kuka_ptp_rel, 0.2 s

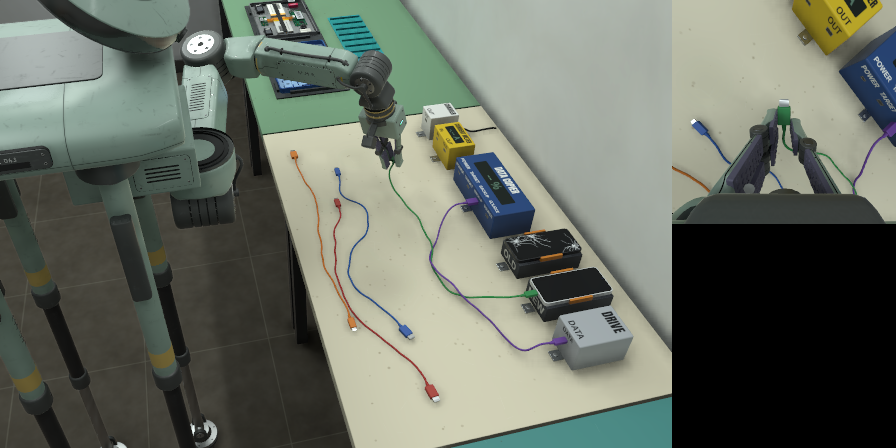R joints -86 103 77 123 -92 -85 -88, 652 179 82, 28 12 -95, 73 -67 13, 15. Torso joints 577. Base. Camera 225 -994 972, 18 73 -66, 97 -24 0

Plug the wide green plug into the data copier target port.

PTP_REL {A1 3.23, A2 -0.13, A3 0.28, A4 -0.22, A5 0.81, A6 0.25, A7 4.77}
GRIP(0.0)
